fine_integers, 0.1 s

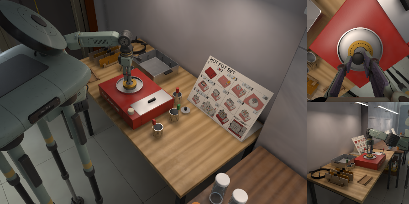R 618 -13 159, 0 1 -100, -89 -45 0, 32. Base. Camera -312 -804 1080, 61 40 -68, 55 -83 0
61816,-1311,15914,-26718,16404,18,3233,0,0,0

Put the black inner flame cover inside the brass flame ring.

61517,-2227,15509,-26751,16497,10,2149,0,1,0
